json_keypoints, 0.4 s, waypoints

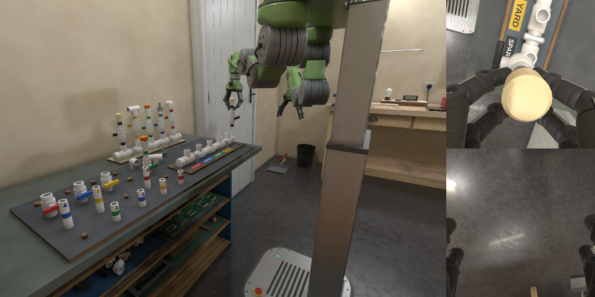R 260 -543 164, 0 -1 -100, 99 -16 0, 126, tips 18 -74 147, 18 74 147, -18 74 147, -18 -74 147. L 491 -231 236, 0 16 -99, 97 24 3, 15, tips 19 16 147, 18 -15 145, -18 -7 143, -18 6 143. Base. Camera -163 874 417, 52 -79 -31, -84 -54 -2
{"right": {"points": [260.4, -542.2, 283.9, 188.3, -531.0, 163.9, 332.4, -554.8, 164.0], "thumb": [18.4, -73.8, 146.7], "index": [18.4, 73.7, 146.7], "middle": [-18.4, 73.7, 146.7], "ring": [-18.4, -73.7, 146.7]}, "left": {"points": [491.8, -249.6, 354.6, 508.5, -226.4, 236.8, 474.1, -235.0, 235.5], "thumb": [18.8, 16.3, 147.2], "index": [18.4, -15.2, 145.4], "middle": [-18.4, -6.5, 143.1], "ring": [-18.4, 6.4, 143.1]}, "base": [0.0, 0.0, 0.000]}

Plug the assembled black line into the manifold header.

{"right": {"points": [261.6, -542.5, 283.4, 189.4, -531.2, 163.4, 333.6, -555.0, 163.4], "middle": [-18.4, 73.6, 146.7]}, "left": {"points": [516.7, -244.3, 337.5, 526.8, -221.9, 219.6, 506.9, -226.9, 218.8], "thumb": [18.7, 6.1, 143.5], "index": [18.4, -1.7, 140.2], "middle": [-18.4, -2.6, 141.3], "ring": [-18.4, 3.4, 141.7]}, "base": [-0.1, 0.0, 0.000]}
